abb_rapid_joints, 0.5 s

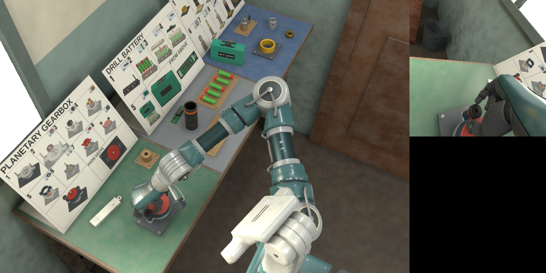R joints 118 56 -129 123 -101 34 -155, 475 -102 86, 1 0 -100, 69 72 1, 18, tips 15 23 124, 15 71 125, 7 43 74, -10 40 66, -22 39 60. Torso joints 668. Base. Camera 38 311 1265, 29 -51 -81, -88 -47 -2
MoveAbsJ [118.2,55.8,-128.6,123.0,-101.3,34.4,-154.7], vmax, fine, tool0;
g_MoveTo 18.5;
Set_thumb [15.0,23.3,124.1];
Set_index [15.0,70.6,125.4];
Set_middle [6.6,43.0,73.9];
Set_ring [-9.6,40.4,66.1];
Set_little [-21.7,39.3,59.6];
Set_torso [667.9];
Set_base [0.0,0.0,0.0];

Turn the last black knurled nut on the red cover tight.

MoveAbsJ [116.5,56.3,-126.6,122.2,-99.2,35.1,-157.9], vmax, fine, tool0;
g_MoveTo 12.2;
Set_thumb [15.0,27.3,124.1];
Set_index [15.0,65.6,125.4];
Set_middle [6.6,43.1,74.1];
Set_ring [-9.7,40.5,66.2];
Set_little [-21.5,39.1,59.3];
Set_base [0.0,-0.1,0.0];
